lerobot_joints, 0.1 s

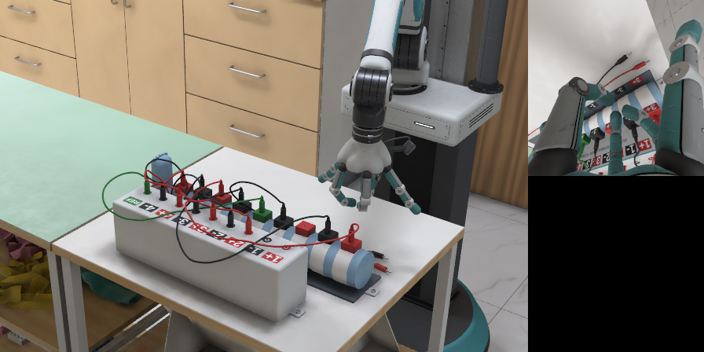R joints -21 28 95 -2 54 20, 593 204 125, 4 -1 -100, 100 3 4, 18, tips 0 -17 133, 109 -35 133, 10 14 133, -10 13 133, -110 -36 132. Torso joints 608. Base. Camera 1972 957 1006, -72 -52 -46, -59 81 1
{"j1.pos": -21.5, "j2.pos": 28.1, "j3.pos": 95.4, "j4.pos": -1.7, "j5.pos": 54.3, "j6.pos": 20.5, "grip.pos": 11, "thumb_x.pos": 0.0, "thumb_y.pos": -17.1, "thumb_z.pos": 132.7, "index_x.pos": 108.6, "index_y.pos": -35.1, "index_z.pos": 133.0, "middle_x.pos": 10.0, "middle_y.pos": 13.7, "middle_z.pos": 132.7, "ring_x.pos": -10.0, "ring_y.pos": 13.2, "ring_z.pos": 132.6, "little_x.pos": -110.3, "little_y.pos": -35.8, "little_z.pos": 131.6, "t1.pos": 608.0, "forward.pos": 0.0, "left.pos": 0.0, "turn_left.pos": 0.0}

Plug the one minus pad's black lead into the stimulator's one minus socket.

{"j1.pos": -22.3, "j2.pos": 31.0, "j3.pos": 95.7, "j4.pos": -0.2, "j5.pos": 52.9, "j6.pos": 26.1, "grip.pos": 11, "thumb_x.pos": 0.0, "thumb_y.pos": -17.2, "thumb_z.pos": 132.8, "index_x.pos": 110.7, "index_y.pos": -36.1, "index_z.pos": 131.0, "middle_x.pos": 10.2, "middle_y.pos": 13.9, "middle_z.pos": 132.9, "ring_x.pos": -10.3, "ring_y.pos": 13.4, "ring_z.pos": 132.8, "little_x.pos": -113.2, "little_y.pos": -36.7, "little_z.pos": 128.6, "t1.pos": 608.1, "forward.pos": 0.0, "left.pos": 0.0, "turn_left.pos": 0.0}
